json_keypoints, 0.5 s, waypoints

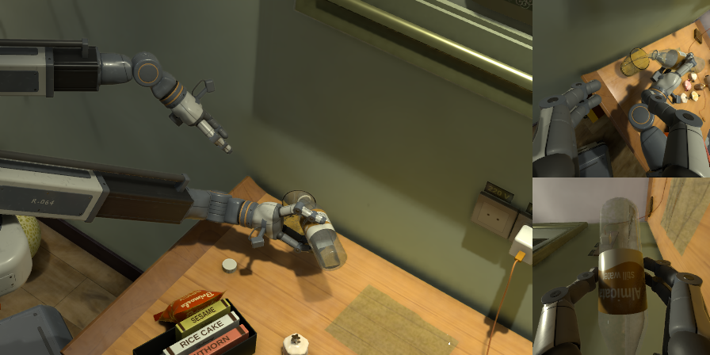R 733 -381 139, 61 -78 13, 5 -12 -99, 52, tips 0 -35 145, 12 35 147, -12 33 146. L 646 -98 204, 53 -46 -71, -25 -89 39, 56, tips 0 37 145, 12 -36 146, -12 -36 147. Camera -59 -1327 1537, 39 58 -71, 86 -51 6
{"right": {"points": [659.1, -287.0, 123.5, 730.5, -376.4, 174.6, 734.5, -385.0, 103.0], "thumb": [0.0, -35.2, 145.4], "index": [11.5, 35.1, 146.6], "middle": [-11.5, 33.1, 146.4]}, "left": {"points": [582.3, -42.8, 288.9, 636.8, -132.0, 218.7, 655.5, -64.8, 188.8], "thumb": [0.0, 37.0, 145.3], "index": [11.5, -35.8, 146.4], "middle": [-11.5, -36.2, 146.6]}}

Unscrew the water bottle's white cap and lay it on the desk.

{"right": {"points": [659.1, -287.4, 124.7, 731.1, -376.2, 171.3, 734.0, -385.0, 113.5], "thumb": [0.0, -21.5, 143.0], "index": [11.5, 23.1, 144.6], "middle": [-11.5, 22.6, 144.5]}, "left": {"points": [583.4, -43.0, 289.9, 636.3, -132.5, 218.7, 655.8, -64.6, 189.0], "thumb": [0.0, 37.5, 145.3], "index": [11.5, -35.6, 146.4], "middle": [-11.5, -36.4, 146.5]}}
